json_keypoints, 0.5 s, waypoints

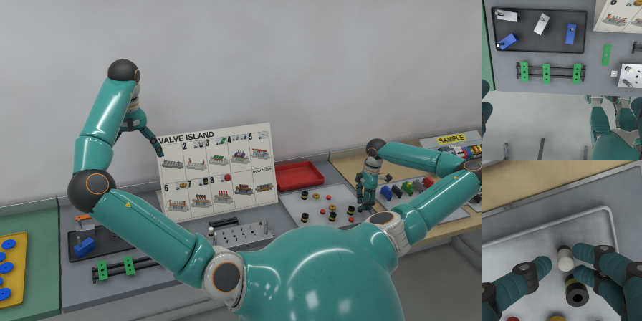R 399 -431 38, -4 1 -100, -97 25 4, 19, tips 0 -18 144, 12 18 146, -12 18 146. L 448 360 352, 0 0 -100, 0 -100 0, 126, tips 0 75 145, 12 -74 147, -12 -74 147. Base. Camera -485 438 982, 76 -32 -57, -35 -94 7
{"right": {"points": [403.0, -431.6, 157.9, 417.3, -435.6, 37.3, 379.9, -426.1, 38.7], "thumb": [0.0, -17.8, 143.9], "index": [11.5, 17.7, 146.1], "middle": [-11.5, 18.1, 145.8]}, "left": {"points": [448.3, 360.1, 471.8, 448.4, 286.9, 351.8, 448.2, 433.0, 351.7], "thumb": [0.0, 75.1, 145.5], "index": [11.5, -74.1, 146.5], "middle": [-11.5, -74.1, 146.5]}, "base": [0.0, 0.0, 0.000]}

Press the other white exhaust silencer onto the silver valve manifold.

{"right": {"points": [402.2, -432.0, 155.8, 415.7, -435.5, 35.3, 381.3, -426.6, 36.4], "thumb": [0.0, -17.5, 146.1], "index": [11.5, 15.3, 146.9], "middle": [-11.5, 14.9, 146.9]}, "base": [-0.2, -0.2, 0.000]}
